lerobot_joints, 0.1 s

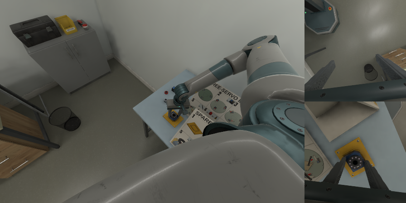R joints 74 59 -124 126 -129 59 -78, 376 -321 51, 0 0 -100, 37 93 0, 59. L joints -17 109 18 110 107 -84 25, 466 530 433, 0 0 -100, 0 100 0, 128. Torso joints 889. Base. Head -25 57. Camera 117 -29 781, 49 -23 -84, -43 -90 0
{"right_j1.pos": 74.5, "right_j2.pos": 58.6, "right_j3.pos": -124.2, "right_j4.pos": 125.5, "right_j5.pos": -128.9, "right_j6.pos": 59.2, "right_j7.pos": -77.5, "right_grip.pos": 46, "left_j1.pos": -17.0, "left_j2.pos": 109.3, "left_j3.pos": 17.9, "left_j4.pos": 109.7, "left_j5.pos": 107.4, "left_j6.pos": -83.7, "left_j7.pos": 24.6, "left_grip.pos": 100, "t1.pos": 889.4, "forward.pos": 0.0, "left.pos": 0.0, "turn_left.pos": 0.0, "pan.pos": -25.2, "tilt.pos": 57.3}

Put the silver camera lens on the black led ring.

{"right_j1.pos": 78.8, "right_j2.pos": 58.3, "right_j3.pos": -123.7, "right_j4.pos": 123.5, "right_j5.pos": -122.6, "right_j6.pos": 59.3, "right_j7.pos": -81.9, "right_grip.pos": 46, "left_j1.pos": -17.1, "left_j2.pos": 109.3, "left_j3.pos": 17.9, "left_j4.pos": 109.6, "left_j5.pos": 107.4, "left_j6.pos": -83.7, "left_j7.pos": 24.6, "left_grip.pos": 100, "t1.pos": 889.2, "forward.pos": 0.0, "left.pos": 0.0, "turn_left.pos": 0.0, "pan.pos": -25.1, "tilt.pos": 57.3}
